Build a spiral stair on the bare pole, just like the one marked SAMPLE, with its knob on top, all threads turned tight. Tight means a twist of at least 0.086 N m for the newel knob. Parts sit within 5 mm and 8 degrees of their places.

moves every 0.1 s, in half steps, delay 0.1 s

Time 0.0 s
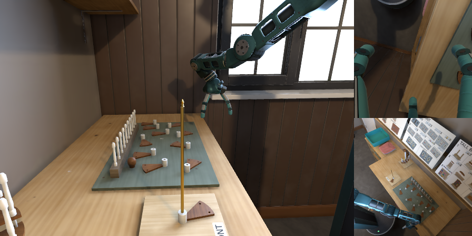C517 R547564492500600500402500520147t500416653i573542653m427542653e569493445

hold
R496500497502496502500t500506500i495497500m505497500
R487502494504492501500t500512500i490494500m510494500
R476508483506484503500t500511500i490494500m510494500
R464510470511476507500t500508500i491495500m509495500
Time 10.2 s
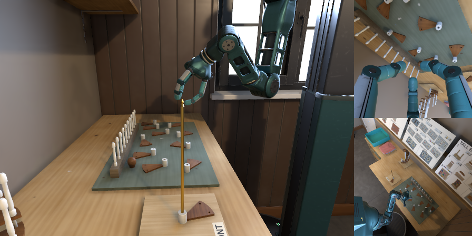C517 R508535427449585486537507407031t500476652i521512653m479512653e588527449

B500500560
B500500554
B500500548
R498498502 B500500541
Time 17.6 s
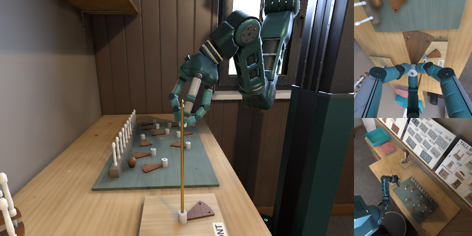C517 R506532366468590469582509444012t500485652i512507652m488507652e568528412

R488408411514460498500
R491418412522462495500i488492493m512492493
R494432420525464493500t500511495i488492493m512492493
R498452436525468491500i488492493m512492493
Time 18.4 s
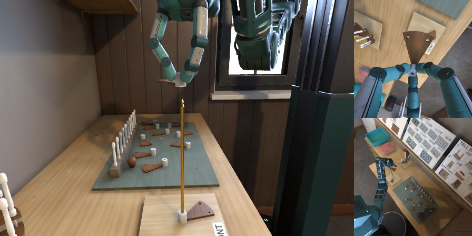C517 R504507337490598484599509491012t500485652i512507652m488507652e554497385

R500504500500498500500i488491493m512491493
Ri488491493m512491493
Ri488491493m512491493
R500502500t500509495i490492494m510492494
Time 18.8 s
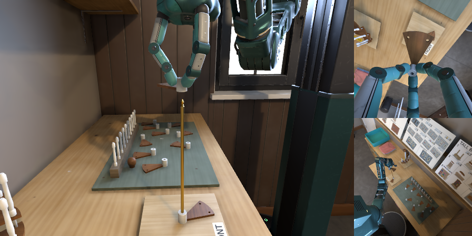C517 R504508336490598485599509494012t500485652i512507652m488507652e554497385

R500508502498502500500t500508496i492493495m508493495
R502514502t500507497i493494496m507494496
R500518502498500502500t500506497i494494496m506494496
R500522502i495495497m505495497
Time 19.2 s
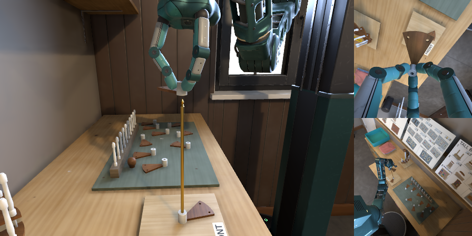C517 R505510337490598484599509493012t500485652i513507652m488507652e555499386

R500522500498500500500t500505497i495495497m505495497
R500518500i496495497m504495497
R500512500t500505498i496495497m504495497
R500504500i496495497m504496497
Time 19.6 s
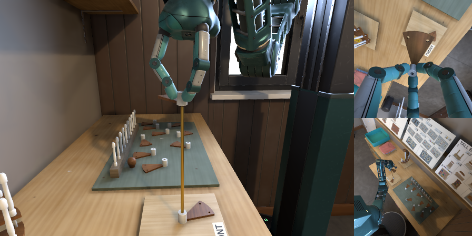C517 R505515337490598484599509493013t500485652i513507652m487507652e556502387

Ri496496498m504496498
Ri496496498m503496498
R500502500i496496498m503496498
R500512500498500502500i496496498m504496498
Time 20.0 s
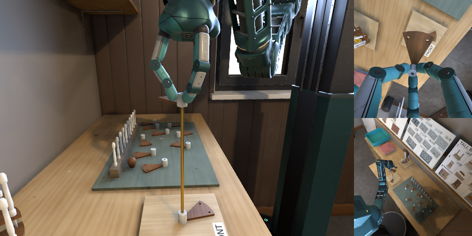C517 R505515337490598484599509493013t500485652i513508652m487507652e556502388

R500524500495502505500i496496498m504496498
R500540500489506507500i496496498m504496498
R502550502481510512500i496495498m503496498
R502552502478512517500t500504498i496495498m503496498
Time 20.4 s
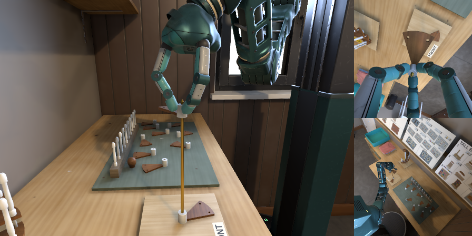C517 R505521337485596478599513489013t500485652i513508653m487507652e558507390

R502550502476514519500i496495498m503496498
R502548502478516517500i496495498m503496498
R502548502482518514500i496495497m503496498
R502546500489520511500i497496498m502496499
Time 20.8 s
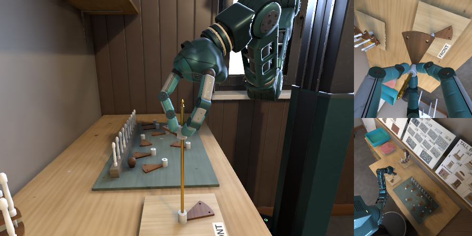C517 R505531337470589465594523476014t500484652i513508653m487507652e566520399

R500548498495522507500t500504499i498496499m502497499
R500550498497524504500t500504498i498496499m502497499
R500556498498528502500t500505498i497496499m502497499
R499560496500530500500i497496499m502497499
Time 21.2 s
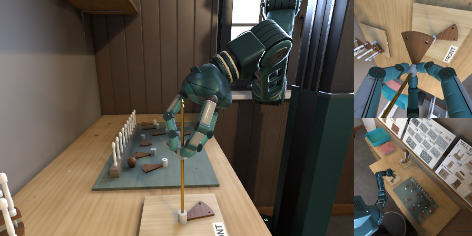C517 R505541337460585467588526459015t500484652i514508653m487508653e571524402

R499560496500530500500i497496498m502497498
R500560498500528500500i496496498m502497499
R500562498500526500500i496495497m502497498
R500566498500522500500i496496498m502497499
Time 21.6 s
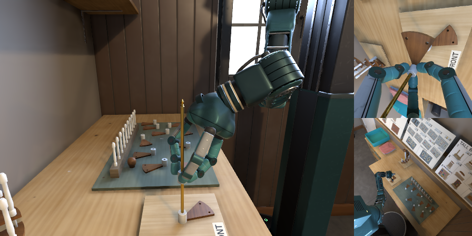C517 R505554337454586477577526441015t500484652i514508653m487508653e572522399

R500566498500516500500t500504498i497496498m502497498
R500554498500510500500i497496498m502497499
R498538498i497496498m502497499
R498526500500502500500t500505498i496496498m502497499
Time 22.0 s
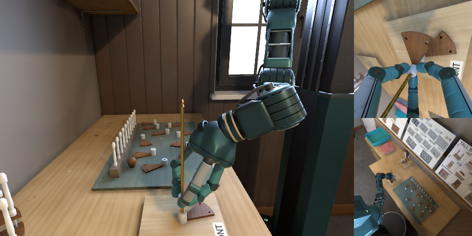C517 R505566337451586482570526434015t500484652i514508652m487508652e572520396

R498520500i496495498m502497499
R500512500i495495498m503496498
Ri495495498m503496498
Ri496495498m502496498
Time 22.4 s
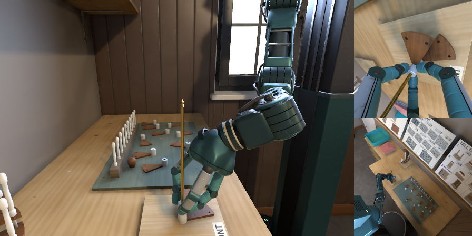C517 R505570337451586482570526433015t500484652i514508652m487507652e572519395

Rt500506498i496495498m503496498
Rt500504498i497496498m502497498
Rt500501500i499499500m501499500
Rt500499500i501500500m499500500
Rt500499500i501501500m499501500
Rt500498500i502501500m498501500
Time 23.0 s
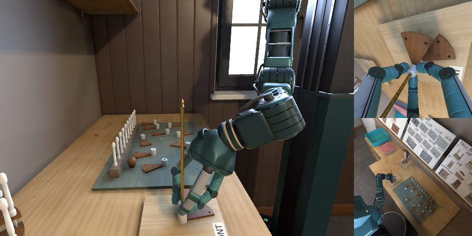C517 R505570337451586483570526433016t500482653i514508652m486508653e572519395

Rt500498499i503502500m498501500
Rt500495500i507504501m494503500
R498500500i507504501
Rt500497500i504502500
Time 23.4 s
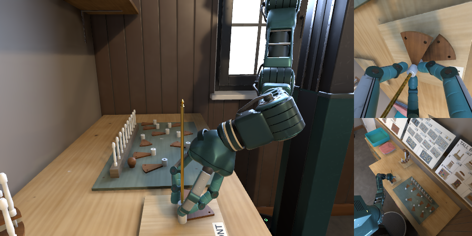C517 R505570337451586483570526433023t500479652i517510652m484509652e572519395

Rm498501500
hold
hold
R513494504
R523486509
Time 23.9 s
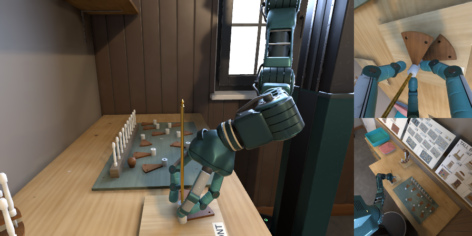C517 R505570337451586483570526433030t500476652i521512652m480512652e572519395

R534480512
R537476517500498498500t500503500i498499500m502499500
R526480529501494496500t500505500i496498500m504498500
R510482543501488494500
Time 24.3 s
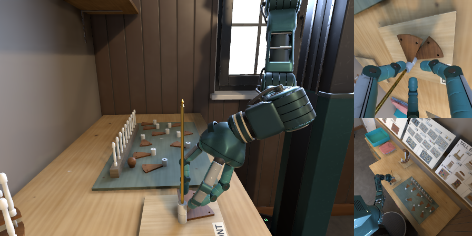C517 R512566339452586482570526434030t500477652i521512652m480512652e576523399

R490480562503482490500t500501500i499499500m501499500
R473476574504476487500t500504499i495497498m506497498
R451474571508478487500t500501500i498499500m501499500
R433474561510480485500t500502499i498499499m503498499
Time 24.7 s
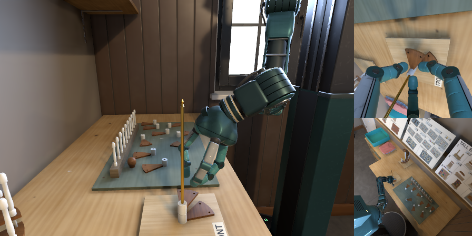C517 R512563349459589479578522442023t500481652i518510652m483510652e576531411

R409474548514482482500t500499501i500500501m499501501
R389476545518484480500
R375474546519486477500
R371470551519484475500
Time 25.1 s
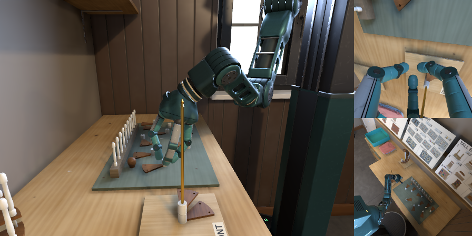C517 R493557363476596483589515457019t500482653i516509652m485509652e563527412

R378466558517482478500
R391468564516482480500
R413478560514482486500
R436490551511482491500
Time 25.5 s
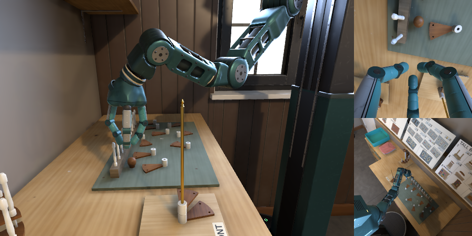C517 R467551376495600494595503470019t500482653i516509652m485509653e540509410

R464506533507486495500
R480514517504492499500
R493512505
hold
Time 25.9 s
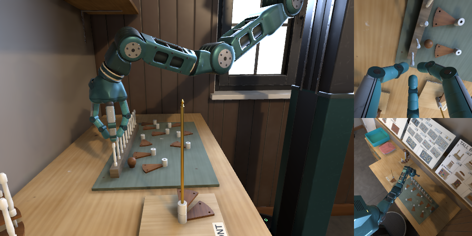C517 R458551384501600500598499480019t500482653i516509652m485509653e532501412

hold
hold
R502508500500498500500
R502518500
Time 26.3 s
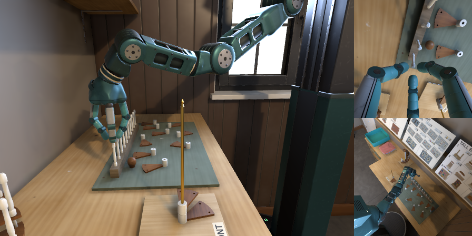C517 R458551384500600500598500480019t500482653i516509652m485509653e532502412

R502530500
R500534500
R500532500
R500524500
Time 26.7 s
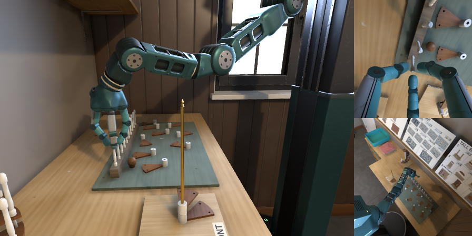C517 R458557384500600500598500481019t500482653i516509652m485509653e533502413

R500512500
hold
R500500500
Rt500504500i498499500m503499500
Rt500506500i496498500m504497500
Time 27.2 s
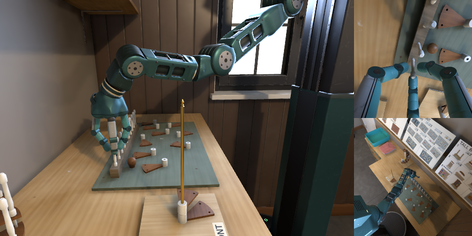C517 R458560384500600500598500481019t500482653i516509652m485509653e533503413

Rt500506500i496497500m505497500
Rt500506500i496497500m505497500
Rt500506500i495497500m505497500
Rt500506500i495497500m505497500
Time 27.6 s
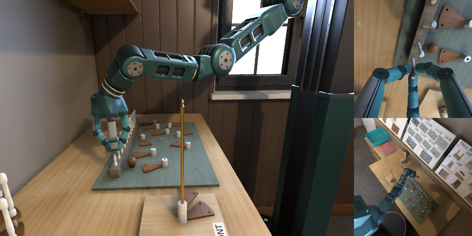C517 R458560384500600500598500481007t500489653i511507653m489506653e533503413

Rt500502499i499499499m502499499
Rt500504497i495497496m506497496
Rt500507495i491495493m510494493
Rt500509495i488493493m512493493
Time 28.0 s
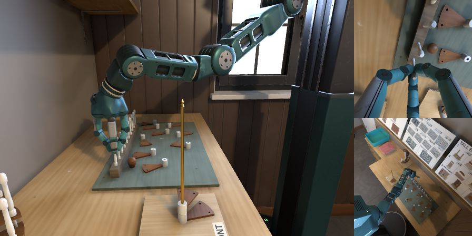C517 R458560384500600500598500481003t500492653i510506653m491505653e533503413

hold
R500498500i489494494
R500486500
R500470500
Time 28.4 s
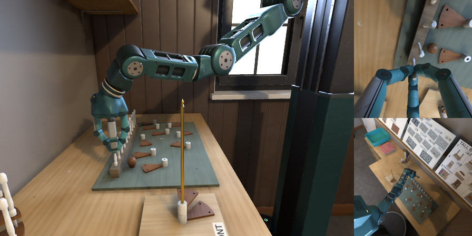C517 R458560384500600500598500481001t500493652i509505652m492504652e533503413

R500460500
R504454498
R514456484499500504500
R528464468495500509500
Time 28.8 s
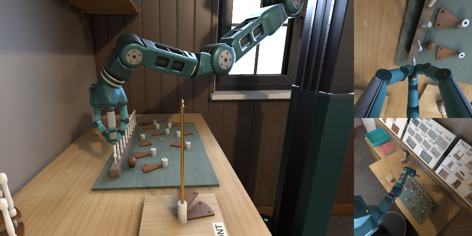C517 R458552384500600500598500481001t500493652i509505652m492504652e533502412

R557472454491500511500
R584474447486500514500
R614482449484500514500
R633488455485500512500
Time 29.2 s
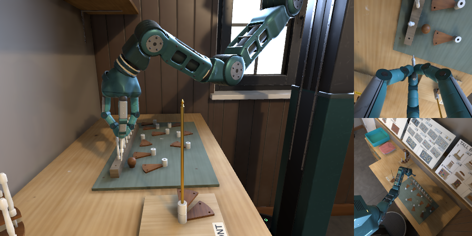C517 R469545374491599493598508481001t500493652i509505652m492504652e542512411

R632498459488500504500
R618506461493500495500
R599514455502500488500
R580520447510498485500
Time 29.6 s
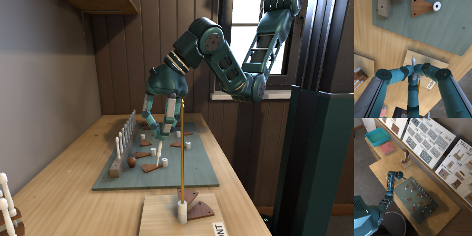C517 R496544365486598484597510480001t500493652i509505652m492504652e560524411

R559524442516498482500
R541524442520500479500
R525522456516500484500
R511518474511500491500
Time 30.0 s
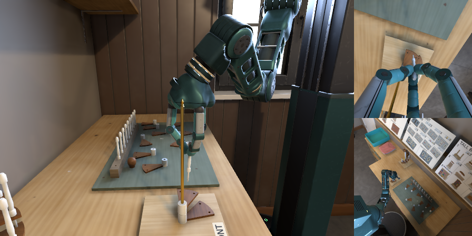C517 R510549353499600495598500481001t500493652i509505652m492504652e562520402

R505510489
hold
hold
hold
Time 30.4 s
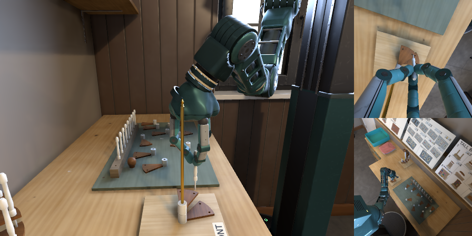C517 R512551350503600500598497481001t500493652i509505652m492504652e562517398

R498506500498500500500
R496514499496500501500
R496516501m512494493
R498514502
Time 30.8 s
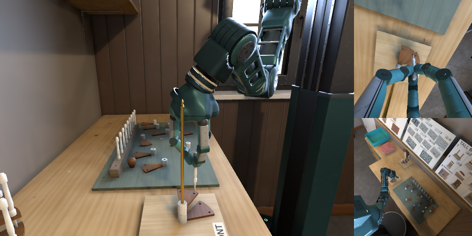C517 R511553350503600498598497481001t500493652i509505652m492504652e562517399

hold
hold
hold
R502504498
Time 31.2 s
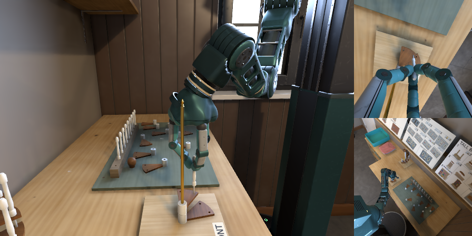C517 R511555350503600498598497481001t500493652i509505652m492504652e562518399

R506510497
R513512492
R517512490t500507497i489495494m512494493
R515512490i489495494m512494493
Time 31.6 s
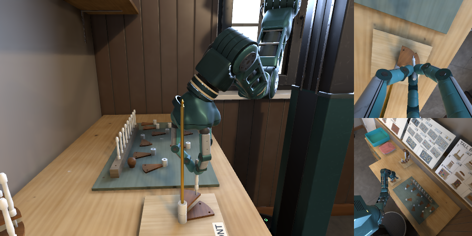C517 R513556349503600498598497481001t500493652i509505652m492504652e563518399

R509510493i489495494m512494492
Rt500507496i489495494m512494492
R500502500i489495494m512494493
Ri489495494m512495493
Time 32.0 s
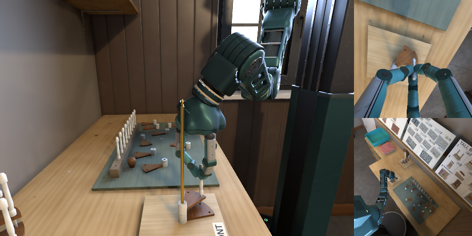C517 R514558347503600498598497481001t500493652i509505652m492504652e564519399

Ri489495494m512495493
Ri489495494m512495493
R498502502i489495494m512495493
R499506504i489495494m512495493
R498510502i489495494m512495493
R498510500i489495494m512495493
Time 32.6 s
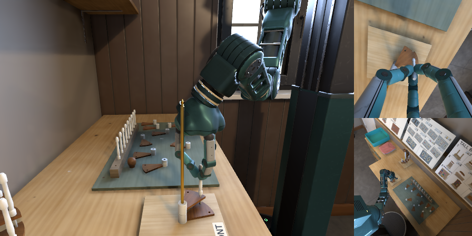C517 R514559348503600498598497481001t500493652i509505652m492504652e564519399

R500506500i489495494m512495493
Ri489495494m512495493
Ri489495494m512495493
Ri489495494m512495493
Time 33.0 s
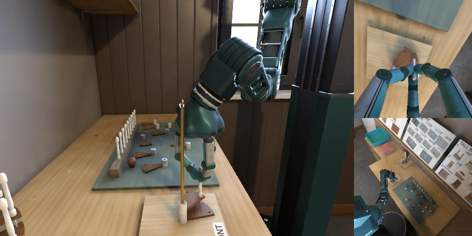C517 R514560348503600498598497481001t500493652i509505652m492504652e564519399

Rt500505498i491496496m509496495
Rt500502499i497499498m503499498
Rt500499500i501500500m499500500
Rt500499500i501501500
Rt500498500i501501500m499501500
Rt500498500i502501500m498501500
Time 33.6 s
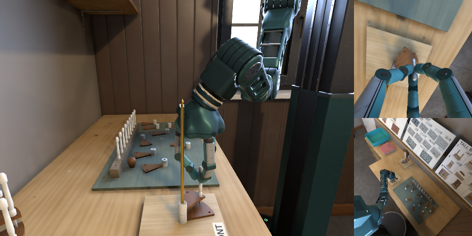C517 R514560348503600498598497481004t500491652i511506652m491505652e564519399

Rt500493500i505503500m495503500
Rt500492500i506503500m494503500
Ri504502500
Rt500497500i501501500
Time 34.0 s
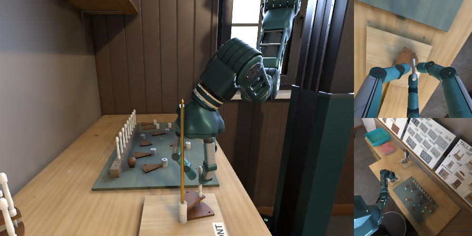C517 R514560348503600498598497481016t500484652i515509652m486508652e564519400

hold
Rt500499500
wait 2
R500488502
R500476502
R498464500
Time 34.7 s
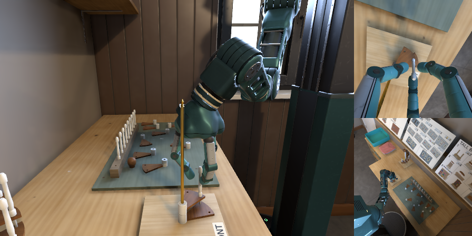C517 R514559348503600498598497481020t500482652i516509652m484509652e564519399

R496460502t500497500i503502500m497502500
R492462513499504504500t500495500i505503500m495503500
R483470526495510507500
R476476547491518511500
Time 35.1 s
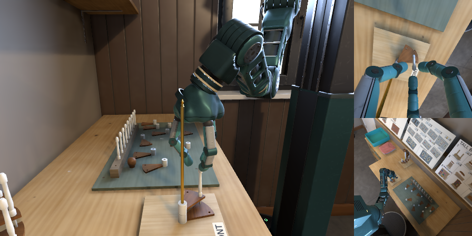C517 R513552349501600497598498480025t500479652i518510652m482510652e563518399

R473476568488524514500t500499500
R477484590488530516500
R483494605488534516500
R493504614489534511500
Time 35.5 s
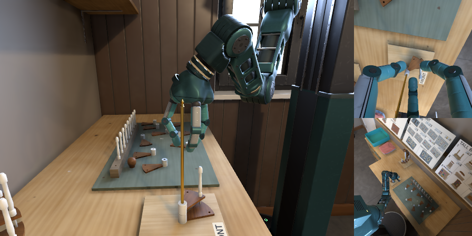C517 R508547363490599490593505463030t500476652i521512652m480512652e564524407

R500514621491536509500
R504524623493538507500
R506530622496540502500
R504532623500540500500
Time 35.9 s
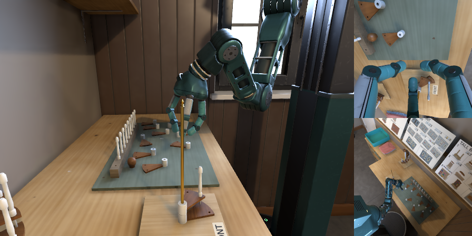C517 R507549388479597486579508439031t500476652i521512652m480512652e571534423

R504534621500542500500
R501534619502544500500
R497534617504544498500
R495532616506544497500
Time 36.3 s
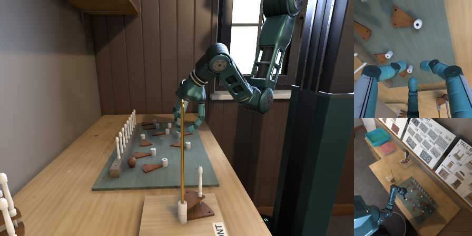C517 R508556415475597492556507418031t500476652i521512652m480512652e577538436

R491528614506544497500
R490524610506544499500
R489522602506540501500
R491520588506534501500
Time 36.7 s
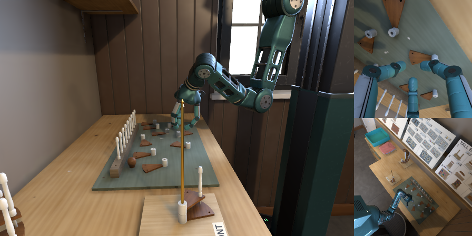C517 R506562440476597502527509404031t500476652i521512652m480512652e579539442

R495518569506526501500
R495516543504516501500
R497516523502510502500
R499510510502504500500
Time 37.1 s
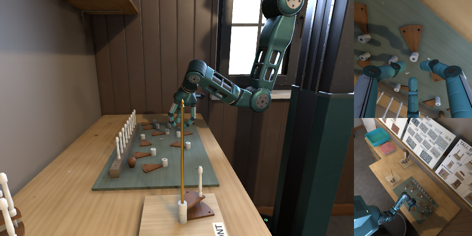C517 R505566454477597510509512401031t500476652i521512652m480512652e579540444

hold
R500500500
hold
R500502500
R500508500
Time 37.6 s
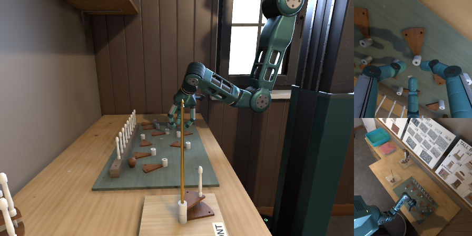C517 R505568456477597511506513401031t500476652i521512652m480512652e579540445

R500518500500502500500
R500528498
R500534498
R500532500
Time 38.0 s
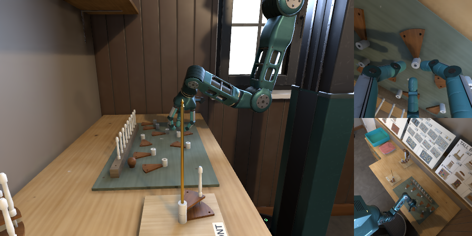C517 R505571456477597511505513401031t500476652i521512652m480512652e580540445

R500524500
R500512500
hold
hold
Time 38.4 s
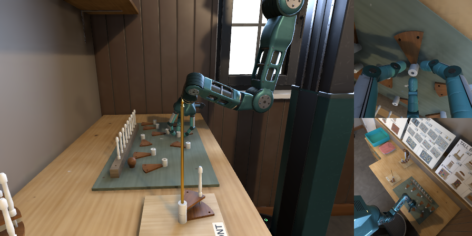C517 R505577456477597511505513401031t500476652i521512652m480512652e581540445

Rt500503500i498499500m502499500
Rt500505500i496498500m504498500
Rt500505500m504498500
Rt500505500i496498500m504498500
Rt500505500i496498500m504498500
